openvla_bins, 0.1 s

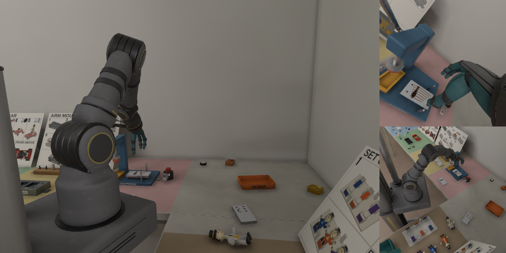R -221 97 1086, -2 97 22, 25 -21 95, 66, tips 13 0 105, 18 78 105, 3 78 105. Base. Camera 443, -2 -98 -19

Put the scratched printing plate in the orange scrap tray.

127 140 130 127 124 124 207 128 128 128 128 128 128 128 128 128 128 128 128
